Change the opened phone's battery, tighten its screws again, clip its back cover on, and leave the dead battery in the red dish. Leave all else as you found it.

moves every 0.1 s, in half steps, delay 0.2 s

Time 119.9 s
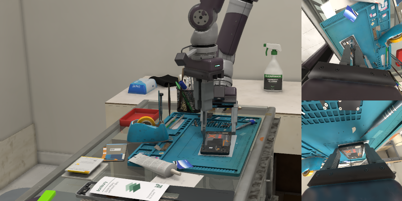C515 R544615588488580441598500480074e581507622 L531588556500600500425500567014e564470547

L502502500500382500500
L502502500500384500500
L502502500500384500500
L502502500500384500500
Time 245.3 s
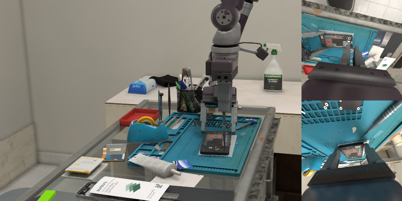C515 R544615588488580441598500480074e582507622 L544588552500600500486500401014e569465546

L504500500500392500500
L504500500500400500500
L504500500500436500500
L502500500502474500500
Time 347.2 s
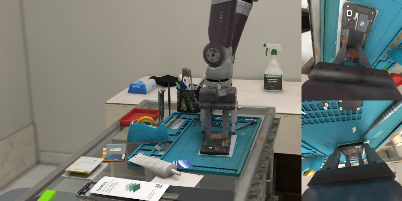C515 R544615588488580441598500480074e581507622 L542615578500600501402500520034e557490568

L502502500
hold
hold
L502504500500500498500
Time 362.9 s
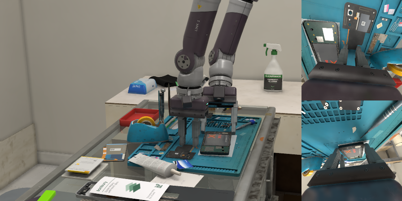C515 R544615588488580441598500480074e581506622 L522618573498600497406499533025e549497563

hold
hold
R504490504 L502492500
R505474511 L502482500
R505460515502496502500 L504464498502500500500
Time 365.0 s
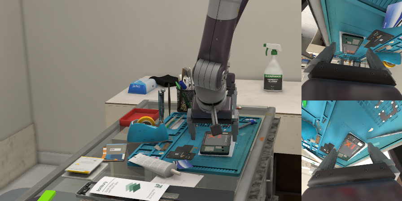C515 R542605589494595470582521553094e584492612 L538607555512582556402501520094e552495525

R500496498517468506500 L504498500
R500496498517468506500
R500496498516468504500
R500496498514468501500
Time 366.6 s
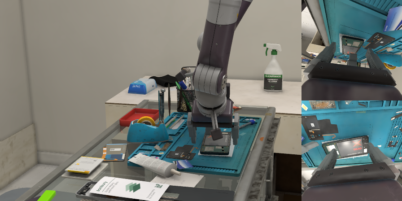C515 R539608577501600503520496598094e581500594 L537608555512582556402501520094e552495525

hold
hold
hold
hold
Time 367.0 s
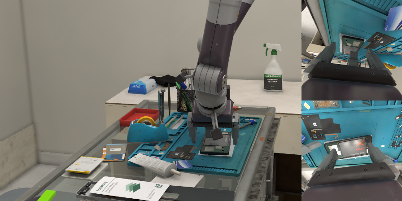C515 R538609576500600503520497598094e581500594 L538608555512582556402501520094e552495525

hold
R504498502
L502498504
R504498502
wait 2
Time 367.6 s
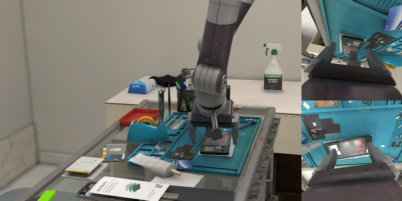C515 R539609577500600503520497598094e581500594 L537608556512582556402501520094e552495526

L504498500
R504502502 L504502504
R504510502 L505510513
R504518504 L506518517
R504520504 L506522517
R504516504 L505522513
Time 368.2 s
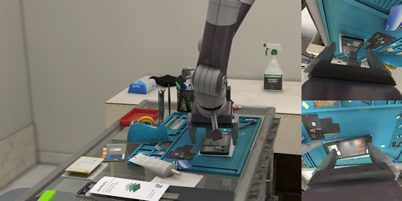C515 R539610577500600503520497598094e581502594 L538610557512582556402501520094e552497527

L503518508
L504512504
hold
L502500500
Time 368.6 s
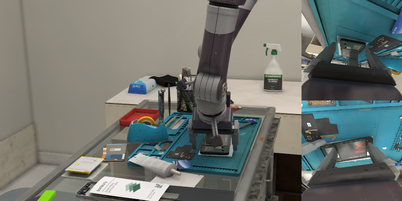C515 R539613577500600503520497598094e581503594 L538614559513582556402501520094e551501528

L502498500
L502498500500500500474
hold
hold
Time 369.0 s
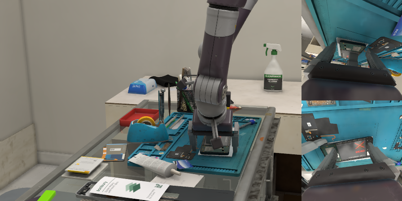C515 R539613577500600503520497598094e581503594 L538615559512582556402501520093e551501528

hold
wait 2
R502504502
R502510502
R502510502
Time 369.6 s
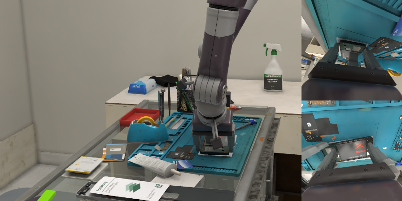C515 R539614577500600503520497598094e581504594 L538615559513582556402501520074e551501528

R502506500
hold
R504502500
hold
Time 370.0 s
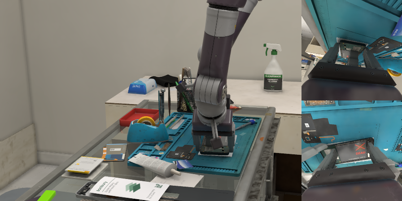C515 R539615577500600503520497598093e580505594 L538615559512582556402501520074e551501528

hold
R504502502
R504502504
R505502507
R505502509
R505502509
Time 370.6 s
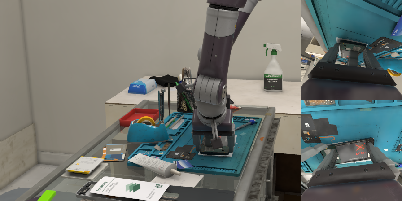C515 R539615577500600502520498598094e580505594 L538615559512582556402501520074e551501528

R507502509
R507502511
hold
R505502511
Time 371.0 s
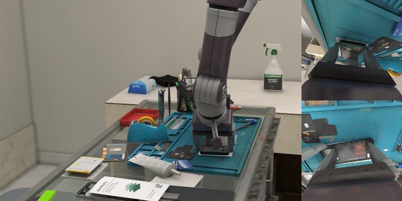C515 R539616578500600502520498598094e580505595 L538615559513582556402501520074e551501528

R505502511
R507502513
R507502513
hold
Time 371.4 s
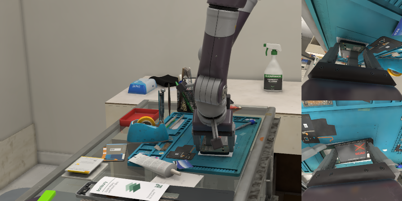C515 R539616579500600502520499598094e580505595 L538615560513581557402501520074e551501528

hold
hold
R505500511
hold
hold
R507498511 L501498494498500502500
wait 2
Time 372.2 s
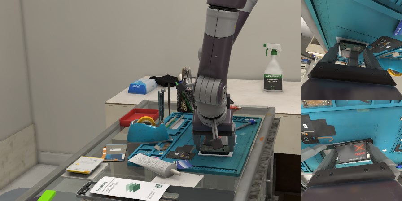C515 R539615579500600502520499598094e580504595 L538615560513581557402501521074e551501528

hold
hold
hold
R504498502
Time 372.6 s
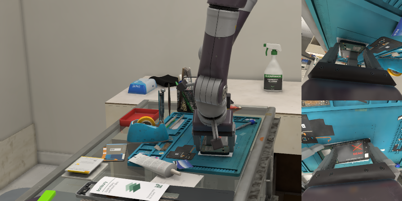C515 R539615580500600502520498598094e580504595 L538615559513582556402501521074e551501528

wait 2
R502498500
hold
R502496500
R502496496
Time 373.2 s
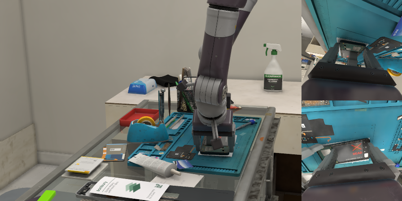C515 R539615580500600503520497598094e580504595 L538615559513582556402501521074e551501528

R501496492
R499498490
R499498490
R501498492498500500500
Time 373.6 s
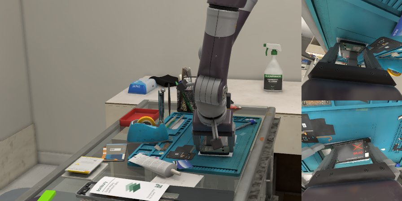C515 R539615579500600503520497598094e580504594 L538615559513582556402501521074e551501528

R502500496494500501500
hold
R502502502
hold
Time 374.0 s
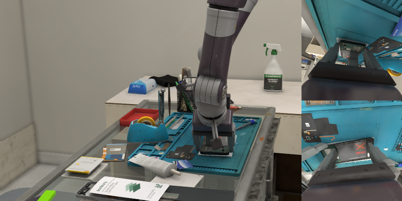C515 R539615577500600501520499598094e580505594 L538615559513582556402501521074e551501528

R502502500
hold
hold
R502494500
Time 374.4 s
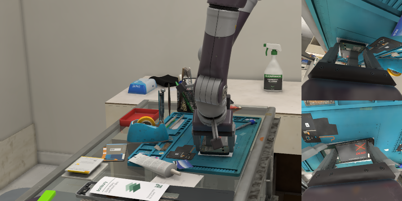C515 R539616577500600501520499598094e580505594 L538615559512582556402501521074e551501528

R502488500
hold
R504494502
hold
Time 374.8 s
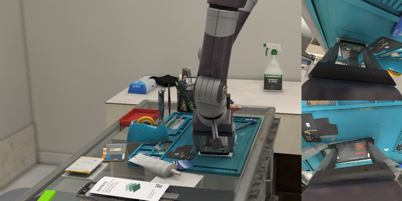C515 R539614577500600501520499598094e580504594 L538615559513582556402501521074e551501528

hold
R502502500504500498500
R502504500508500499500
R502504500
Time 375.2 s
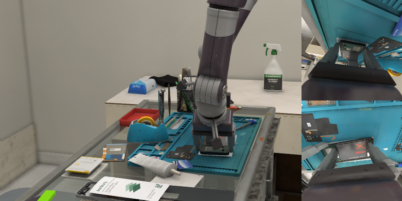C515 R539614577500600501520499598094e580504594 L538615559512582556402501521074e551501528

hold
R504502502
R504502502
R504502502
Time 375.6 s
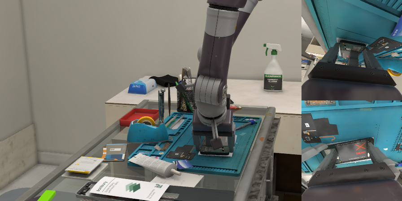C515 R539615577501600504520496598094e580505593 L538615559512582556402501521074e551501528

hold
hold
R504502504
hold
R505502507
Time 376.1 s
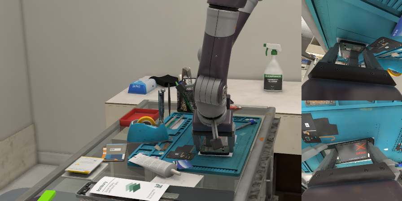C515 R539615577501600504520496598094e580505593 L538615559513582556402501521074e551501528

R505502509
R505502511
hold
R505502509
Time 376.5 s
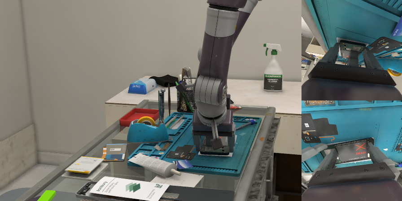C515 R539615578500600503520497598094e580505594 L538615559513582556402501521074e551501528

R505502511
R507502511 L502498500
R507502511
R507502511
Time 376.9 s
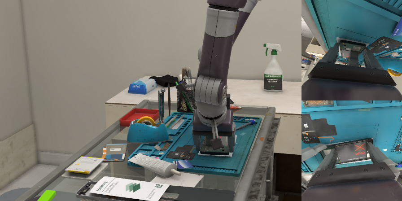C515 R539615578500600503520497598094e580505594 L538615559513582556402501521074e551501528

hold
R505502511
hold
hold
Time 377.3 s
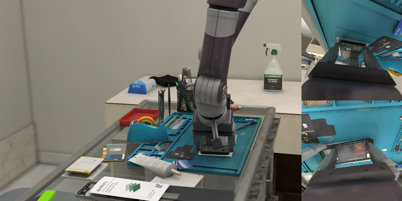C515 R539615579500600502520498598094e580505595 L539615560513581557402501521074e551501528

hold
hold
R507500511
hold
R505500509504500498500
R505500509
R505498509
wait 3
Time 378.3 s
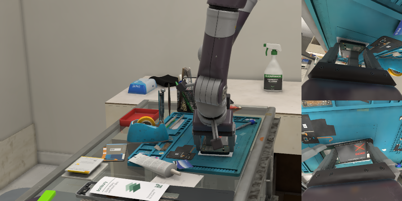C515 R539615579500600503520497598094e580505595 L539615560513581557402501521074e551501528

hold
R507498509
hold
R505498509
hold
R502498502
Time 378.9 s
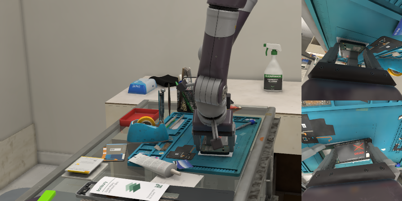C515 R540615580501600503520497598094e580504595 L538615559513582556402501521074e551501528

R502496498
R501496492
R499498490
R501498490
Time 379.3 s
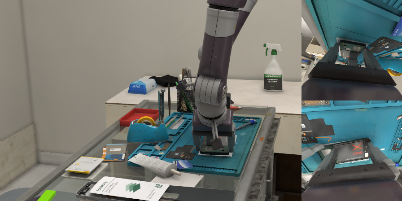C515 R539615579501600504520496598094e580504594 L538615559513582556402501521074e551501528

R501500494496500502500
R502500498492500501500
R502502500494500501500
R502502500
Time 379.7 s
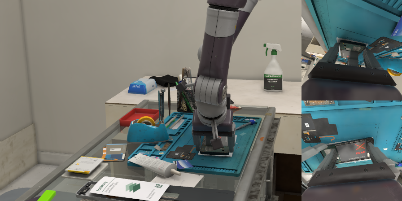C515 R539615578501600502520498598094e580505594 L538615559513582556402501521074e551501528

R502502500
R502502500
hold
hold
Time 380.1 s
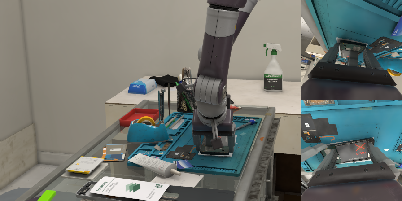C515 R539616577500600501520499598094e580505594 L538615559512582556402501520074e551501528

R502494500
R504488500
hold
R502494502
hold
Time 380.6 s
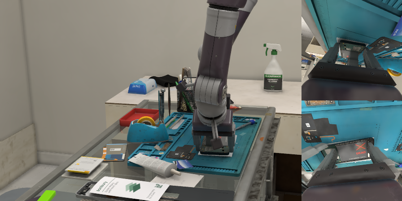C515 R539614577500600501520499598094e580504594 L538615559513582556402501521074e551501528

hold
R504500500502500500500
R504504500504500498500
R504504500504500498500
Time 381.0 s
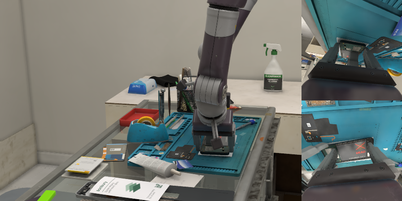C515 R539614577500600501520499598094e580504594 L538615559513582556402501521074e551501528

R502504500
hold
R504502502
hold
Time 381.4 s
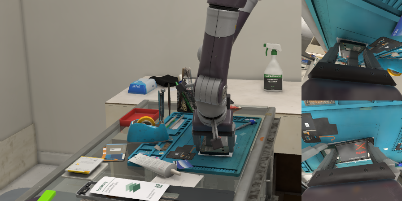C515 R539615577501600503520497598094e580505594 L538615559512582556402501521074e551501528

hold
R504502504
hold
R503502506
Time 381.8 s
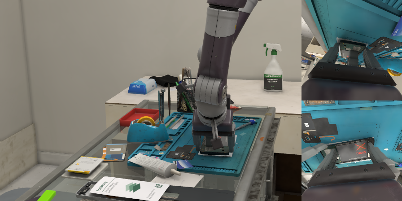C515 R539615577501600502520497598094e580505594 L538615559512582556402501521074e551501528

R505502509
R505502509
R505502509
R505502511
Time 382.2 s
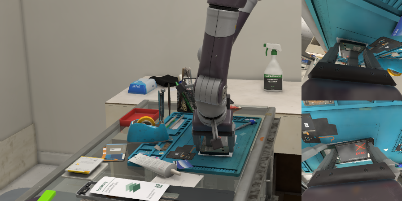C515 R539615578501600502520498598094e580505594 L538615559512582556402501521074e551501528

R505502511
R505502511
R507502511
R507502513
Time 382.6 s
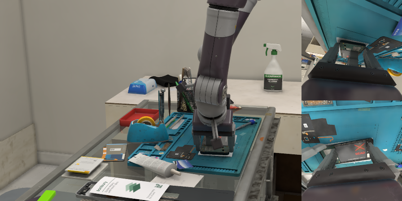C515 R539616578501600502520498598094e580505595 L538615559513582556402501521074e551501528

hold
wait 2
R505502513
R507502513
R507502513
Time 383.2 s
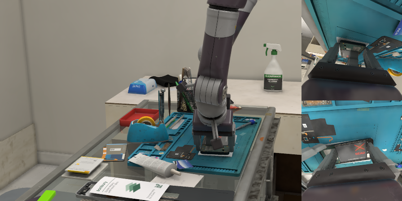C515 R539616579500600502520498598094e580505595 L538615560513581557402501521074e551501528

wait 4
R505500511
hold
R505498513
hold
R507498511
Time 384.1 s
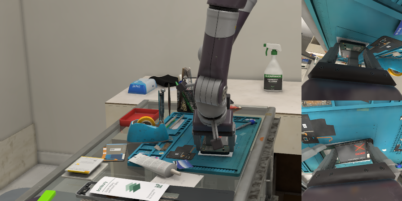C515 R539615579500600501520498598094e580504595 L539615560513581557402501521074e551501528

hold
hold
hold
R504498502
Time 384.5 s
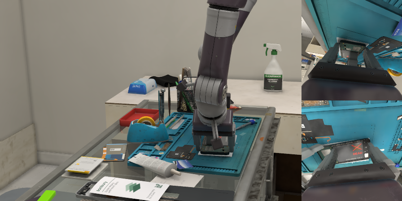C515 R539615580501600502520497598094e580504595 L538615559513582556402501521074e551501528

hold
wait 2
R502496502
hold
hold
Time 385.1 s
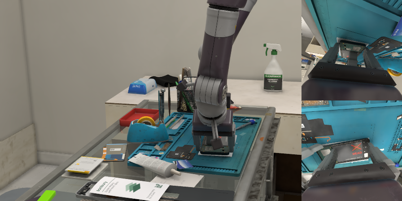C515 R540615580501600503520497598094e580504595 L538615559513582556402501521074e551501528

R502498500
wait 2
R501496494
R501496488
R499498486
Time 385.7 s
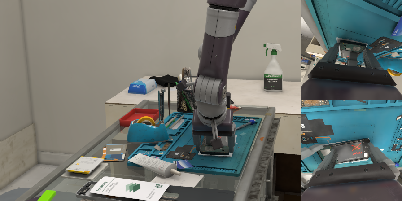C515 R539615580501600503520497598094e580504595 L538615559513582556402501521074e551501528

R499500488
R501502494
R502502498
R504502500
